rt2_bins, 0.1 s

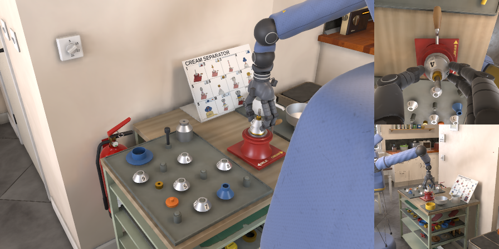R 705 -184 154, 0 -1 -100, -98 -20 0, 53, tips 0 -38 177, 15 37 178, -15 37 178. Base. Camera -289 521 849, 80 -33 -51, -39 -92 -3

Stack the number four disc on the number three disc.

0 128 128 125 128 128 128 191 128 128 128 128 128 128 128 128 128 128 128 128
